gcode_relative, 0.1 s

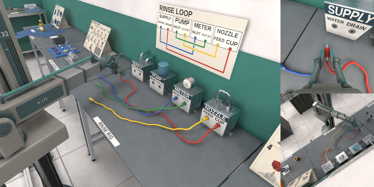R -44 828 77, -9 67 -73, 99 13 -1, 16. Base. Camera 800 -63 726, -50 66 -56, 79 61 0

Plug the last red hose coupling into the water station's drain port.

G91 G1 X13.5 Y4.2 Z-2.3 A-0.1 B0.1 C-5.9 S0.4
